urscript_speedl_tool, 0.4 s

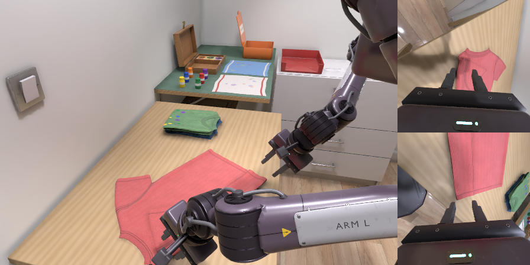R 210 522 683, -37 85 38, -60 -53 60, 39. L -63 523 409, -37 85 37, -60 -53 60, 39. Base. Camera 595, -1 51 86, 100 1 0

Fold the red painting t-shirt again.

speedl(in_tool([0.001, 0.049, -0.017, 0.05, 0.04, 0.00]), a=5) # right
rq_move(165) # right
speedl(in_tool([-0.013, 0.056, -0.022, 0.02, 0.04, 0.01]), a=5) # left
rq_move(165) # left
set_base([0.000, 0.000, 0.000])
